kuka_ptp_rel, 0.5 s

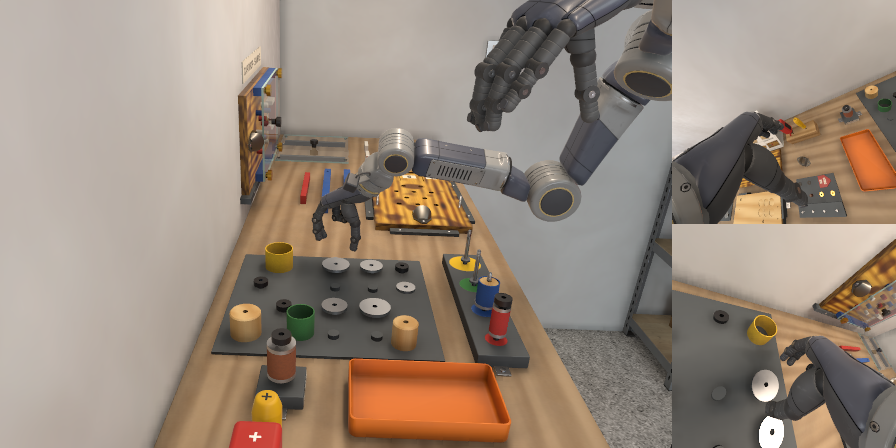R joints 34 28 -19 72 -13 -68 37, 549 -439 72, 0 -1 -100, 64 -77 0, 66, tips 15 6 125, 23 87 125, 7 87 126, -10 40 66, -21 39 59. L joints -59 92 53 97 -75 -97 -33, 506 106 461, 0 0 -100, -100 0 0, 96, tips 15 12 123, 21 -106 124, 4 -106 125, -13 -107 122, -28 -104 102. Torso joints 737. Base. Camera 821 569 574, -24 -88 -41, -97 24 4

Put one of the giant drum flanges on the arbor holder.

R: PTP_REL {A1 -0.62, A2 -1.36, A3 0.08, A4 -6.97, A5 -1.79, A6 7.75, A7 2.95}
R: GRIP(66.5)
